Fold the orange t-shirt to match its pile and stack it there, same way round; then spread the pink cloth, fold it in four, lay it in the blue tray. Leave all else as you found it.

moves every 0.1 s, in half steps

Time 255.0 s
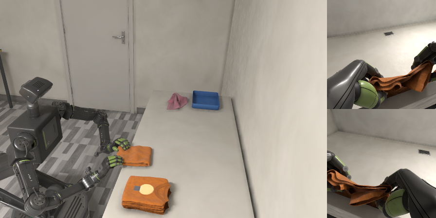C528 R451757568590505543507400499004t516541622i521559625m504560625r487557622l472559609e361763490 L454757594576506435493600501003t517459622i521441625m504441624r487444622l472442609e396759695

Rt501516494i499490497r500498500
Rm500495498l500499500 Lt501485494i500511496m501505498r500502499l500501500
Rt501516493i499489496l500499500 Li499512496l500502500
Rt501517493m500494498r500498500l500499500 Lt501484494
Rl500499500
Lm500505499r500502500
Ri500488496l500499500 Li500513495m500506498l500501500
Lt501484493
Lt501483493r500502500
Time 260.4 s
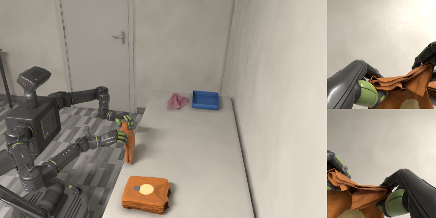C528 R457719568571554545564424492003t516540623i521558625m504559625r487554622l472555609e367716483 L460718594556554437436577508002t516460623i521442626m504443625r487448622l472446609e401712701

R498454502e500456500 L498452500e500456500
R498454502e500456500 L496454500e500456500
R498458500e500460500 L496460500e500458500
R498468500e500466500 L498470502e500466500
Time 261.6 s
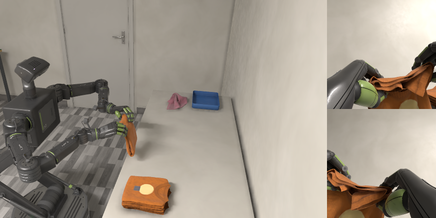C528 R457706568571554545564424492003t516540623i521558625m504559625r487554622l472555609e367704483 L460706594556554437436577508002t516460623i521442626m504443625r487448622l472446609e401700701

hold
hold
R494488501501500506500 L492490501501500506500
R488482501501500512500 L488482501502500514500
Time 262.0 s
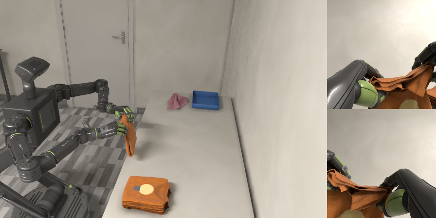C528 R457706568570555546565425492003t516540623i521558625m504559625r487554622l472555609e367702483 L460706594555555437435575508002t516460623i521442626m504443625r487448622l472446609e401699701

R482478502502500516500 L484478502502500516500
R482478502502500520500 L482478502504500518500
R482476502503500522500 L480478504504500520500
R480476500503500522500t502519492 L480476504503500522500
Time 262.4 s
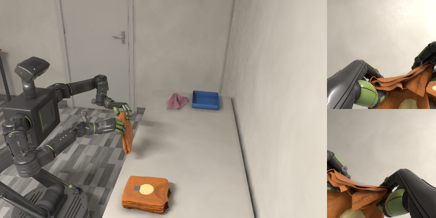C528 R453702568561564547575435490003t516540623i521558625m504559625r487554622l472555609e366694482 L456701595547563439425566510002t516460623i521442626m504443625r487448622l472446609e400690702

R476476503503500522500 L478476505503500524500
R476474503503500524500 L476476503503500524500
R474476503503498524500 L476476503505498524500
R474476503503500526500e492454501 L474476503505500526500
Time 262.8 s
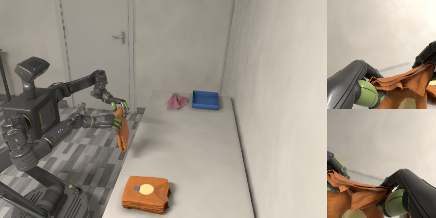C528 R449698569551571548584447489003t516540623i521558625m504559625r487554622l472555609e365686482 L452698595537571440416553511002t516460623i521442625m504443625r487448622l472446609e399681702

R474478501503500526500 L472478505503500526500
R472478503503500526500 L472478505503500526500
R472482503503500526500 L472480505503500526500
R470482504503500524500 L472482505503500524500
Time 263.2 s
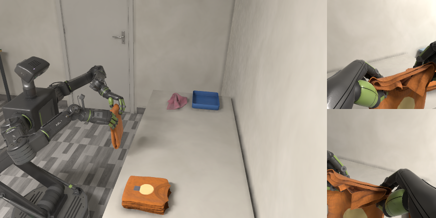C528 R442693569534579550594467488003t516540623i521558625m504559625r487554622l472555609e363678483 L445693596520579443406533512002t516460623i521442625m504443625r487448622l472446609e397674702

R470484506503500524500 L472484505503500524500e492472497
R472484505503498522500 L472484503503500522500
R472486503502498520500 L472486503502500520500
R474488503502500520500 L474488505502500520500
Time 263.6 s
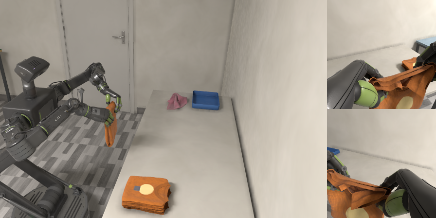C528 R436691570522582552598482488003t516540623i521558625m504559625r487554622l472555609e363674484 L439691597508582444402518512002t516460623i521442625m504443625r487448622l472446609e395669701

R476490503502500518500 L476490505504500518500
R480490502502500514500 L480492504502500516500
R488494501501500508500 L486494504
R494496503500500504500 L494496503t501481492
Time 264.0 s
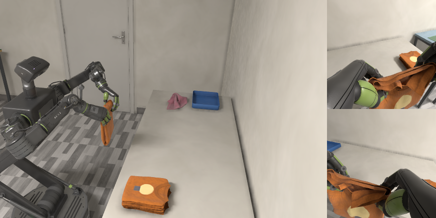C528 R431689571512584553599494487003t516540623i521558625m504559625r487554622l472555609e363673484 L435689598498584445401506512002t516460623i521442625m504443625r487448622l472446609e395668701

hold
hold
Ll500501500
hold
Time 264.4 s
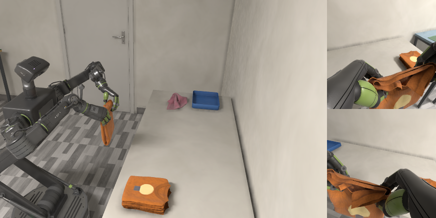C528 R431689571511584554599495487003t516540623i521558625m504559625r487554622l472555609e363672485 L434689598498584445401506512002t516460623i521442625m504443625r487448622l472446609e395668701

hold
L498498500
hold
hold
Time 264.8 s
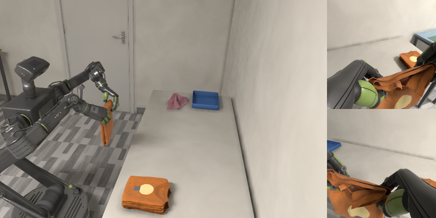C528 R431689571511584554599495487003t516540623i521558625m504559625r487554622l472555609e363672485 L434689598498584445401506512002t516460623i521442625m504443625r487448622l472447609e395668701

hold
hold
hold
hold
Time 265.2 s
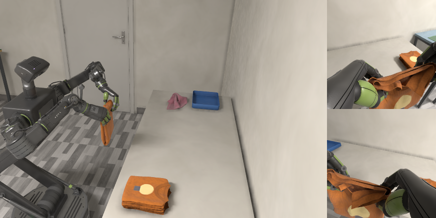C528 R431689571511584554599495487003t516540623i521558625m504559625r487554622l472555609e363672484 L434689598498584445401506512002t516460623i521442625m504443625r487448622l472447609e395668701

hold
hold
R498498500 B504496500
B509489500
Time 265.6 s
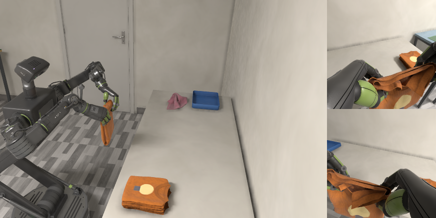C528 R431689571511584553599495487003t516540623i521558625m504559625r487554622l472555609e364672484 L435689598498584445401506512002t516460623i521442625m504443625r487448622l472447609e395668700

B516481500
B523474500
B529468500
B533462500
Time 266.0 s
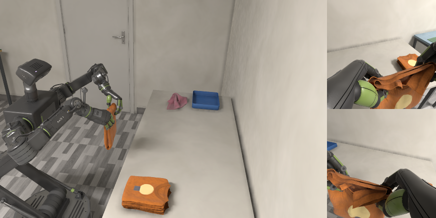C528 R439689559511584553599495487003t516540623i521558625m504559625r487554622l472555609e371673472 L442689586498584445401506512002t516460623i521442625m504443625r487448622l472447609e403668688

B537458500
B540454500
B542452500
B544450500
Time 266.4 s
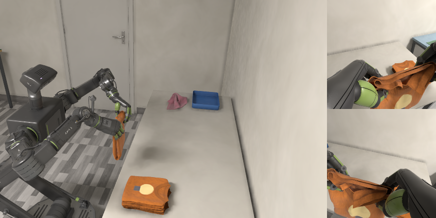C528 R454689537511584553599495487003t516540623i521558625m504559625r487554622l472555609e386672450 L458689564498584445401506512002t516460623i521442625m504443625r487448622l472447609e418668667

B544450500
B543451500
B541453500
B539456500
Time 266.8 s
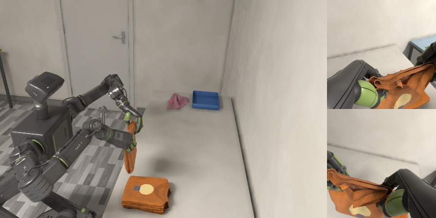C528 R469689515511584554599495487003t516540623i521558625m504559625r487554622l472555609e403672426 L472689542498584445401505512002t516460623i521442625m504443625r487448622l472447609e434668643

B535460500
B530465500
B524472500
B519479500
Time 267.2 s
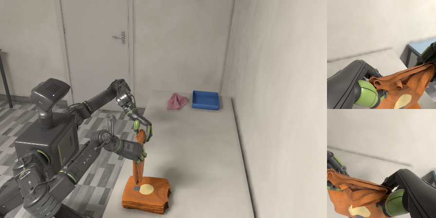C528 R481689496511584554599495487003t516540623i521558625m504559625r487554622l472555609e414672409 L485689523498584445401505512002t516460623i521442625m504443625r487448622l472447609e446668626

L495496507500500500500 B513486500
B506493500
hold
hold
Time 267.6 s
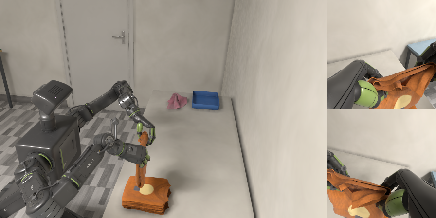C528 R485689491511584554599495487003t516540623i521558625m504559625r487554622l472555609e417672405 L488689518498584446401505512002t516460623i521442625m504443625r487448622l472447609e448668621

hold
hold
hold
hold
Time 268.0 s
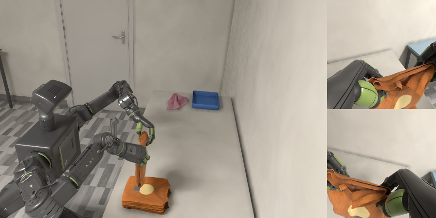C528 R485689491511584554599495487003t516540623i521558625m504559625r487554622l472555609e417672405 L488689518498584446401505512002t516460623i521442625m504443625r487448622l472447609e449668621

hold
hold
hold
L498498500
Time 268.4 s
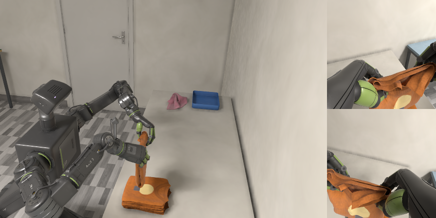C528 R485689491511584554599495487003t516540623i521558625m504559625r487554622l472555609e417672405 L488689518498584446401505512002t516460623i521442625m504443625r487448622l472447609e449668621

hold
hold
hold
hold
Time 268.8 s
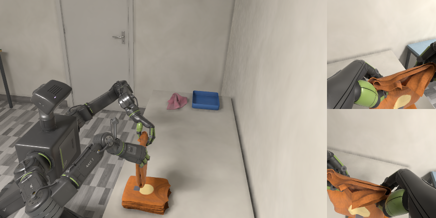C528 R485689491511584554599495487003t516540623i521558625m504559625r487554622l472555609e417672405 L488689518498584446401505512002t516460623i521442625m504443625r487448622l472447609e449668621

hold
hold
hold
hold
